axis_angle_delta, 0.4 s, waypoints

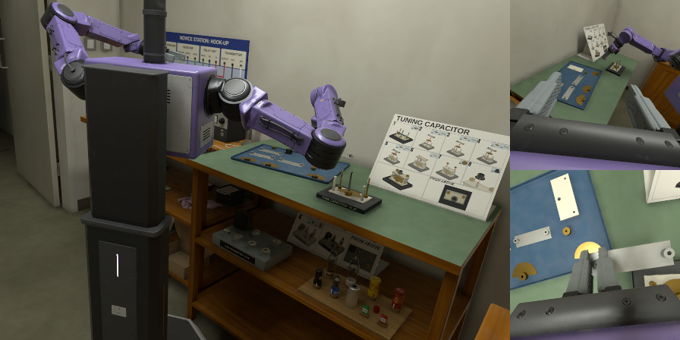R 417 -518 153, 48 -16 -86, -41 -91 -5, 13. L 531 133 393, -3 -98 -19, -100 4 0, 94. Base. Camera -1029 -519 511, 93 17 -32, 21 -97 9

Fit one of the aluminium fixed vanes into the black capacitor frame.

right position: -10.2 -6.4 -0.9; rotation: 0.20 -0.02 -0.98 3.9; gripper: 0.0
left position: 0.0 0.0 0.0; rotation: -0.06 -0.29 0.95 0.1
base: 0.0 0.0 0.0
